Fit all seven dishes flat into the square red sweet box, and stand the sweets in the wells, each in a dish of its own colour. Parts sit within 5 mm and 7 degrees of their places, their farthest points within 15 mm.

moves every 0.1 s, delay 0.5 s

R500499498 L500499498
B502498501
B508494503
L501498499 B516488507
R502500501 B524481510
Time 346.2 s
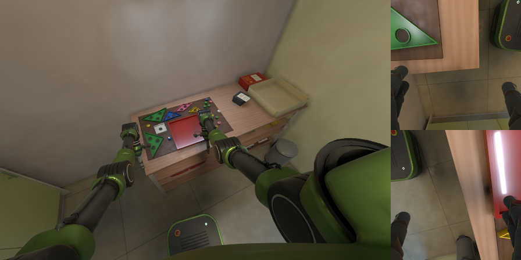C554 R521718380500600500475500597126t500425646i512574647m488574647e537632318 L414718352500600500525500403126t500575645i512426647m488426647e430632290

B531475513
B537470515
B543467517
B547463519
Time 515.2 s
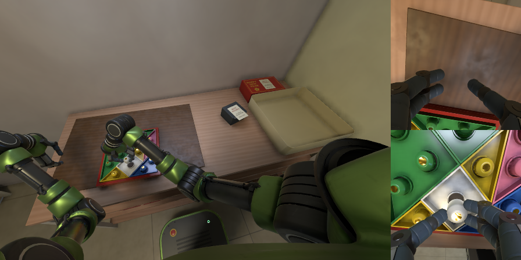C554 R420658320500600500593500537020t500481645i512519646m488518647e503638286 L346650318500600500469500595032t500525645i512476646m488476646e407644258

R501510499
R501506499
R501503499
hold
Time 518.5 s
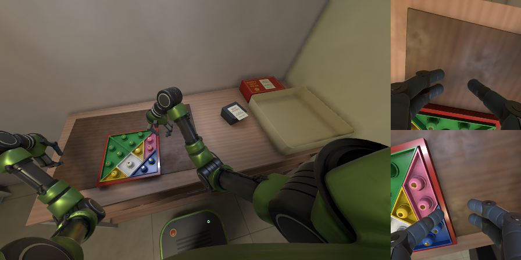C554 R466644353500600499600500501032t500475645i512525647m488525647e524642299 L346650318500600500469500595032t500525645i512476646m488476646e407644258

hold
hold
hold
hold
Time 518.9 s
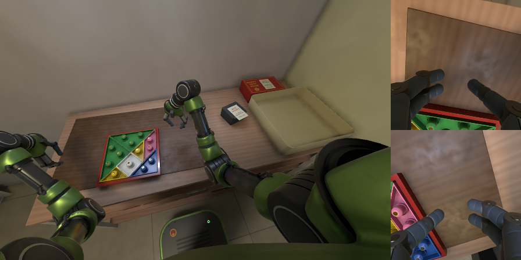C554 R482642364500600500599500487032t500475645i512525647m488525647e530642303 L346650318500600500469500595032t500525645i512476646m488476646e407644258

R501499499
hold
hold
hold
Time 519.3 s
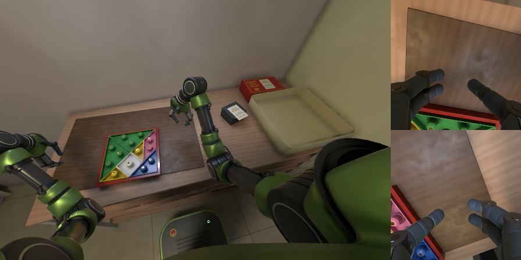C554 R486642367500600500599500485032t500475645i512525647m488525647e531641304 L346650318500600500469500595032t500525645i512476646m488476646e407644258

hold
hold
hold
hold
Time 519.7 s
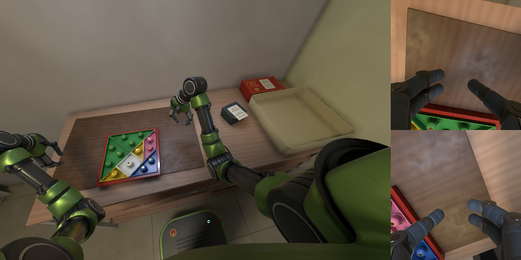C554 R486642367500600500599500485032t500475645i512525647m488525647e531641304 L346650318500600500469500595032t500525645i512476646m488476646e407644258

hold
hold
hold
hold
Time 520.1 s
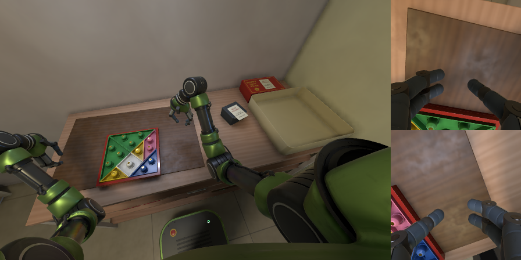C554 R486642367500600500599500485032t500475645i512525647m488525647e531641304 L346650318500600500469500595032t500525645i512476646m488476646e407644258

done
